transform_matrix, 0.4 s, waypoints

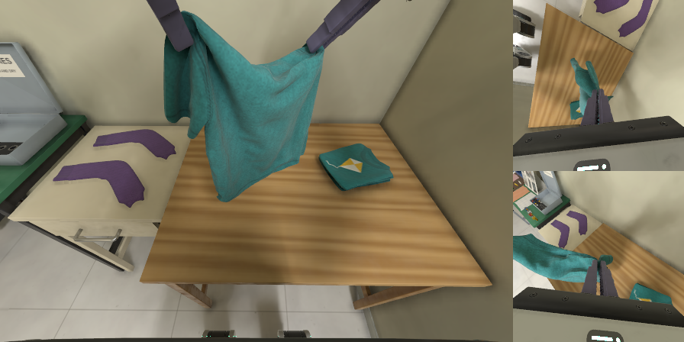R 550 -110 434, 37 52 -77, 59 -77 -23, 7. L 426 95 478, 45 -9 -89, 79 50 35, 3. Base. Head 0 49. Camera 148 0 542, 66 0 -75, 0 -100 0
right matrix: 0.714 0.594 0.370 0.550 0.371 -0.770 0.520 -0.110 0.593 -0.234 -0.770 0.434; gripper: 0.007
left matrix: -0.417 0.791 0.448 0.426 0.859 0.504 -0.090 0.095 -0.297 0.347 -0.889 0.478; gripper: 0.003
base: 0.000 0.000 0.000
head: 0.001 0.851

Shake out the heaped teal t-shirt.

right matrix: 0.780 0.493 0.387 0.518 0.232 -0.801 0.552 -0.100 0.582 -0.341 -0.739 0.388; gripper: 0.008
left matrix: -0.213 0.848 0.485 0.438 0.936 0.320 -0.148 0.075 -0.281 0.422 -0.862 0.496; gripper: 0.005
base: 0.000 0.000 0.001
head: 0.012 0.849
